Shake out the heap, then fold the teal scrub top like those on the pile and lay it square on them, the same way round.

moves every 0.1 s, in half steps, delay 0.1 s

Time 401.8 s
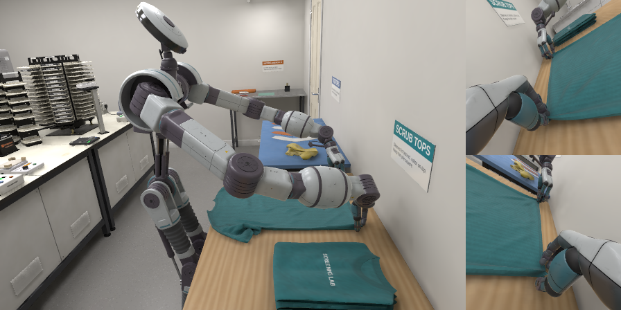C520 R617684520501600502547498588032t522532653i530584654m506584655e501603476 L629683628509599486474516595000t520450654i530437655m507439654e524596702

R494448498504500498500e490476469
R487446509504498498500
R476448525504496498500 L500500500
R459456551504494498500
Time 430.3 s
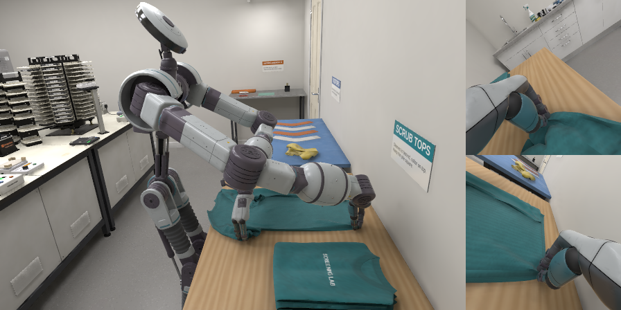C520 R614685522501600501547498588000t521545654i530563655m506559653e502594472 L496687512500600500511500599000t517451653i530442653m505437653e533606644

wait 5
L500502500
hold
hold
hold
R500506504 L500496500
R500502502 L498490498
R502496502 L494482494
R502490498 L491476491
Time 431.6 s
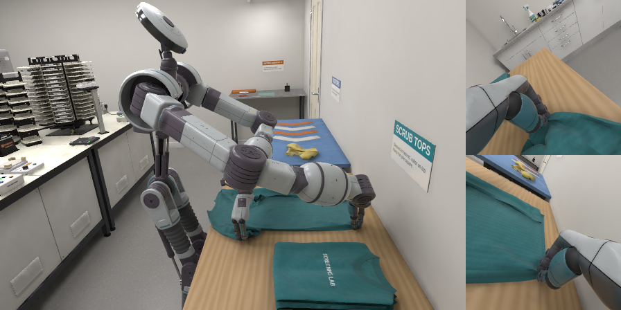C520 R614685522501600501547498588000t521545654i530563655m506559653e502594472 L496686512500600500511500599000t517451653i530442653m505437653e533606644

R502488498 L485480487500504500500
R500490496 L479490485500510500500
R500494498 L475496482500512500500
R502494496 L475496482500512500500
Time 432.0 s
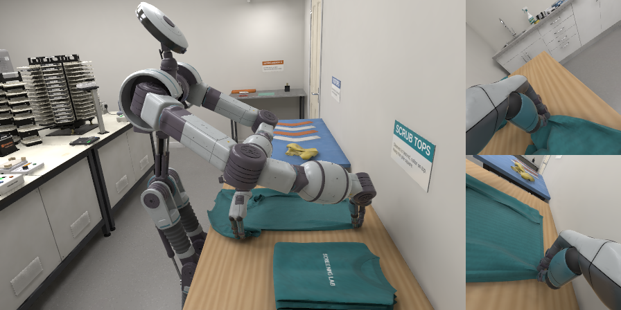C520 R615683522501600501547498588000t521546654i530563655m506559653e502593471 L493682509500600500514500599000t517451653i530442653m505437654e534605641

L481496485500510502500
R500498498 L487498489e505486478
L492498495500504500500e505490486
L496500498500502500500
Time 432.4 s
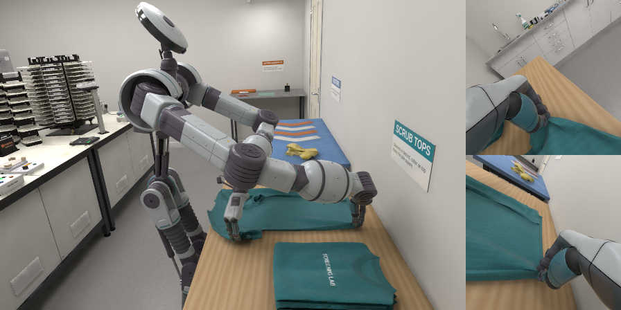C520 R615682522501600501547498588000t521546654i530563655m506559653e502592471 L489681506500600500521500598000t517451653i530442653m505437654e535602636

hold
hold
hold
hold
R500494502498500502500 L500484504498498500500
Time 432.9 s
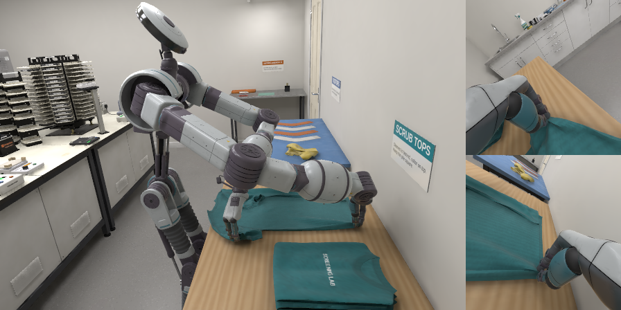C520 R615682522501600501547498588000t521546654i530563655m506559653e502592471 L489681506500600500521500598000t517451653i530442653m505437654e535602635

R500488502496500502500 L502468506496498500500
R502480506494500500500e506476494 L505456514494498502500
R501482508494502500500 L505456520494498502500
R503478512 L506454530494498502500
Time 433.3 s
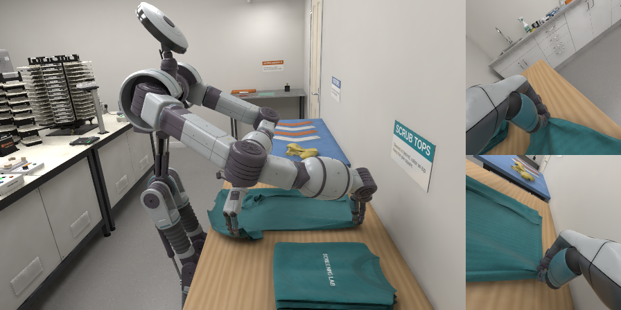C520 R615679522501600498547501588000t521546654i530563655m506559653e503590470 L489675508499600497520503598000t517451653i530442653m505437654e536601638

R501482516496500502500 L507452541494498502500
R501482520494500502500 L511452553494498502500
R504478526492502501500 L512452563492496501500
R504480530492502499500 L511458577492496501500e504478594
